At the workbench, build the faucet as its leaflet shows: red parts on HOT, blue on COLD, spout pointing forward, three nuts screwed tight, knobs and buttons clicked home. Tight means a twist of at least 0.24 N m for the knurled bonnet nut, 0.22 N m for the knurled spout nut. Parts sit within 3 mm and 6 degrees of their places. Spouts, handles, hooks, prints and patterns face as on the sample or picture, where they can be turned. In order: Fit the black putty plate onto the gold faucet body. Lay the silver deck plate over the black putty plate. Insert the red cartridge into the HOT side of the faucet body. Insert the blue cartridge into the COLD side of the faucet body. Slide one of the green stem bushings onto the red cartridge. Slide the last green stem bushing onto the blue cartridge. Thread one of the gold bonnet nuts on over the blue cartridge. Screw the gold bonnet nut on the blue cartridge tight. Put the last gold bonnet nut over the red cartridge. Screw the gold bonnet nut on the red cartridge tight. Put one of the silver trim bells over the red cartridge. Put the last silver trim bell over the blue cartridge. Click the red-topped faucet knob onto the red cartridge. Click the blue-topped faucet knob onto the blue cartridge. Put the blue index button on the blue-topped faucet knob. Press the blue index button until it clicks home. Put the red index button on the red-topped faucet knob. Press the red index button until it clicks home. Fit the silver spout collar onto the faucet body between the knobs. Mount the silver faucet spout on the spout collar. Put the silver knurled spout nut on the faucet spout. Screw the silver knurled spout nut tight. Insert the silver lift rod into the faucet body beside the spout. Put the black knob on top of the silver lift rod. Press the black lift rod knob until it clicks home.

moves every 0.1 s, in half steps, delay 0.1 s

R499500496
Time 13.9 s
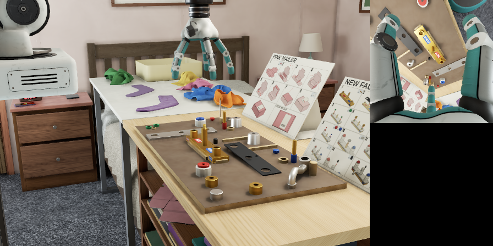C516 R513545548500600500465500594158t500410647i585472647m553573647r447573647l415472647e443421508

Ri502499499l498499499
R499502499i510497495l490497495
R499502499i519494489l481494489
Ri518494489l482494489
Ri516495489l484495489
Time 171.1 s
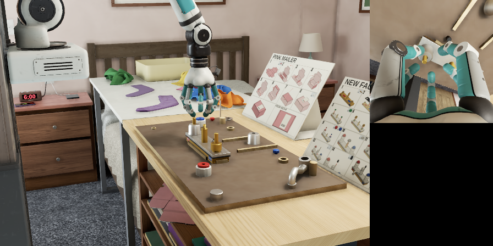C516 R519583591500600500490500401055t500465646i533489646m521529647r479529647l467490646e463439568

R601496482
R601512482
R599522481
R596532481
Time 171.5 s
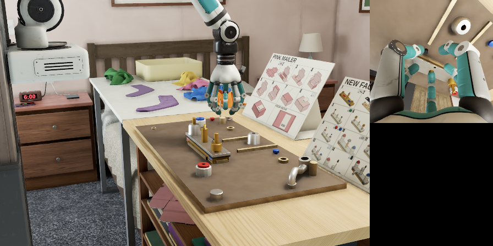C516 R541584588499600500490500400055t500465646i533489646m521529647r479529647l466489646e473450566

R592538482
R575548485
R554556489
R530548493
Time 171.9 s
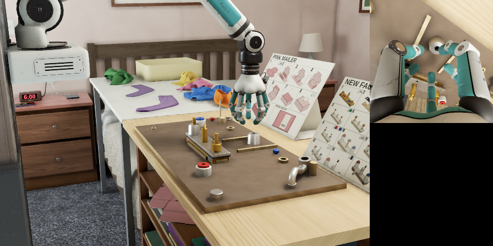C516 R557594585499600500490500401055t500465646i534489646m521529647r479529647l466489646e483466565

R511532497
R501516499
hold
hold
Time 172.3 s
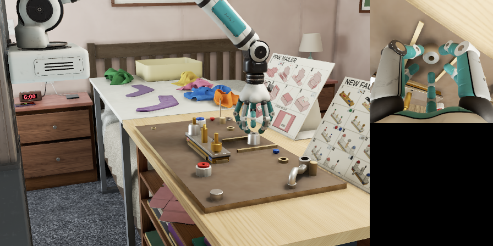C516 R559598585500600500490500400055t500465646i534489646m521529647r479529647l466489646e484470565

hold
hold
hold
R497500500
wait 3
R499508499500498500500
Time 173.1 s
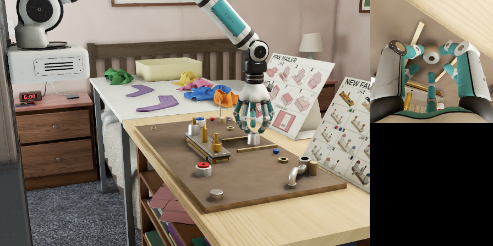C516 R559598585500600500490500400055t500465646i534489646m521529647r479529647l466489646e484469565

R500518497
R500526497
R500528497
R499526499
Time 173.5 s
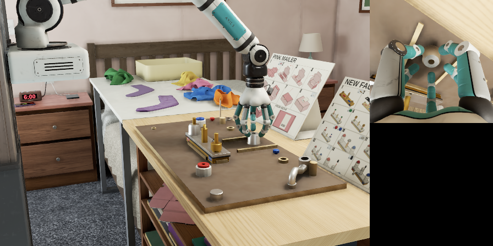C516 R559603585500600500491500400055t500465646i534489646m521529647r479529647l466489646e486473565

R499520499
R499512499
R499504499
hold
